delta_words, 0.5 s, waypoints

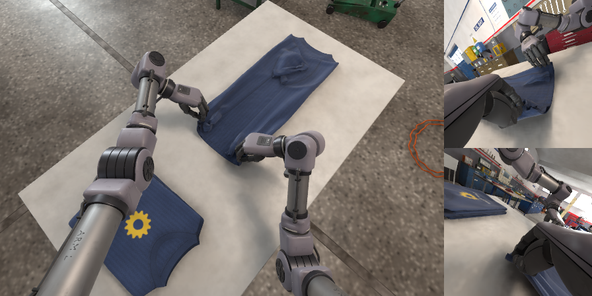R 73 662 215, -30 95 -7, -90 -25 36, 0, tips 16 49 121, 21 57 126, 5 56 126, -11 50 122, -29 52 110. L -85 660 377, 25 95 -19, -97 26 1, 0, tips 16 -51 119, 22 -60 126, 5 -57 125, -11 -53 122, -29 -54 110. Base. Camera 717, 0 93 36, 100 0 0

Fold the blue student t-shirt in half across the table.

R left 8 up 32 near 8 tipnear 15 cw 11 tipleft 7t505529482i498476489m500488493r500499500l500500500 L left 11 up 31 near 7 tipnear 16 ccw 11t505474484i498525489m500512494r500502500l500502500 B500500500
